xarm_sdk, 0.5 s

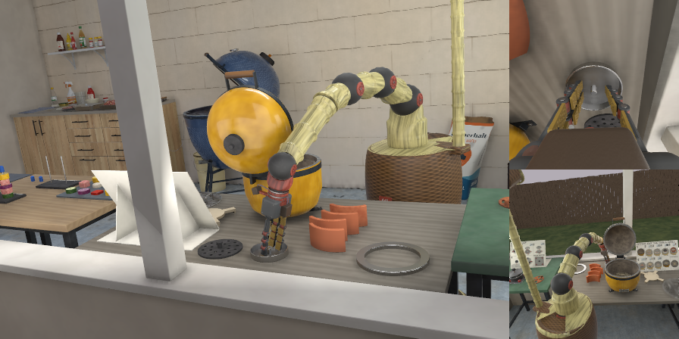R 852 25 32, 5 -27 -96, 98 21 -1, 48. Base. Camera 1833 1170 671, -62 -74 -25, -75 66 -11
arm.set_servo_cartesian([852.3, 25.1, 32.0, -179.6, 16.0, 102.0])
arm.set_gripper_position(307)
base.move(0.0, 0.0, 0.0)

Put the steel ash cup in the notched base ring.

arm.set_servo_cartesian([852.0, 25.2, 31.8, -179.5, 16.0, 102.0])
arm.set_gripper_position(0)
